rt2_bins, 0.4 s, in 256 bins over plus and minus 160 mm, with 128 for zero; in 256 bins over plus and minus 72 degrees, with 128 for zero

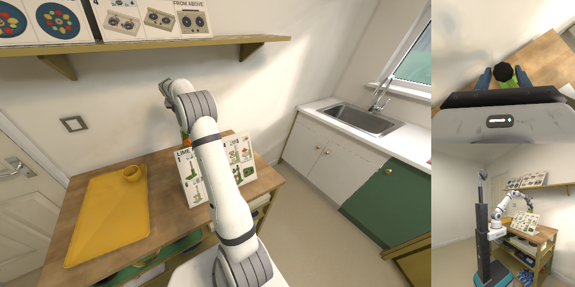R 815 -71 314, 50 -28 -82, -50 -87 -1, 53. Base. Camera -1 111 726, 69 -35 -63, -46 -89 0

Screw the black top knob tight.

0 128 128 129 127 128 179 133 128 128 128
